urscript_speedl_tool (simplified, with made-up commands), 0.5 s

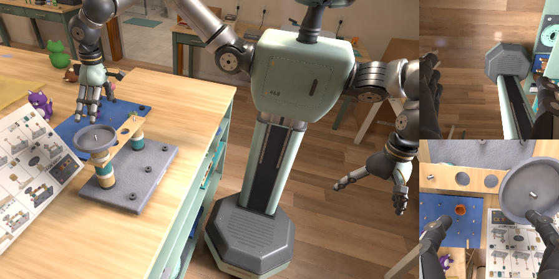R -318 460 712, 0 100 -2, -12 -2 -99, 101, tips 0 -61 146, 23 102 129, 0 57 147, -23 101 131. L 455 519 440, 0 100 0, -94 0 33, 126, tips 0 76 145, 23 -74 147, 0 -74 147, -23 -74 147. Base. Camera 1611, 4 63 78, 100 -7 0

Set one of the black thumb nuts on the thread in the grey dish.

right: speedl(in_tool([-0.021, -0.218, 0.057, 0.01, -0.01, -0.22]), a=5)
right: rq_move(115)
right: set_thumb([0.000, 0.020, -0.002])
right: set_index([0.000, 0.000, 0.000])
right: set_middle([0.000, -0.034, -0.001])
right: set_ring([0.000, 0.000, 0.000])
left: speedl(in_tool([0.001, 0.000, 0.000, 0.00, 0.00, 0.00]), a=5)
left: rq_move(0)
left: set_thumb([0.000, 0.000, 0.000])
left: set_index([0.000, 0.000, 0.000])
left: set_middle([0.000, 0.000, 0.000])
left: set_ring([0.000, 0.000, 0.000])
set_base([0.000, 0.000, 0.000])
